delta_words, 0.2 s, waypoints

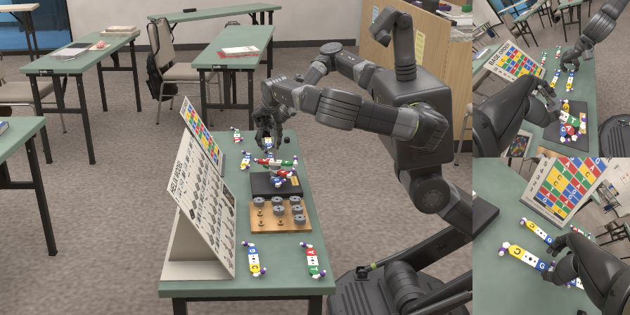R 106 766 1810, 0 100 0, -100 0 10, 38, tips 15 20 125, 24 73 125, 6 73 126, -10 41 66, -21 39 60. L 108 606 1566, 26 95 16, 54 0 -84, 27, tips 15 -25 124, 23 -67 125, 7 -67 125, -10 -43 56, -22 -42 51. Base. Camera 821, -1 41 91, 100 3 0

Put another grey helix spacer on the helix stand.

R right 0 open 1t500500500i500500500m500500500l500500500 L down 48 near 1 tipaway 0 close 15t504478494i498513496m500509497r501500500l500500500 B500500500
